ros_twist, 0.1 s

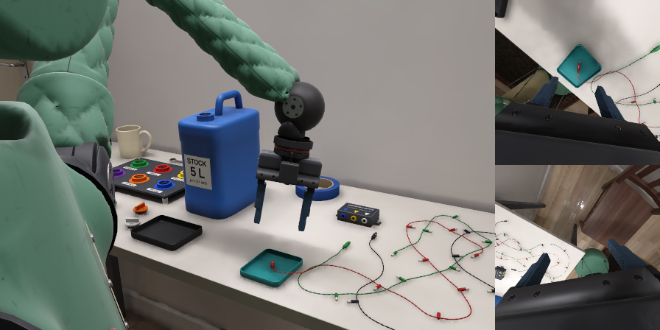R 804 39 268, 0 0 -100, 0 -100 0, 110. L 411 403 101, -22 -11 -97, 95 -27 -18, 70. Camera 225 -413 497, 15 93 -32, 98 -17 -4

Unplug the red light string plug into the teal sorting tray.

right_twist: {linear: {x: -0.001, y: 0.006, z: 0.001}, angular: {x: 0.00, y: 0.00, z: 0.00}}
right_gripper: {position: 0.110}
left_twist: {linear: {x: 0.012, y: 0.010, z: 0.060}, angular: {x: 0.00, y: 0.00, z: 0.00}}
left_gripper: {position: 0.070}
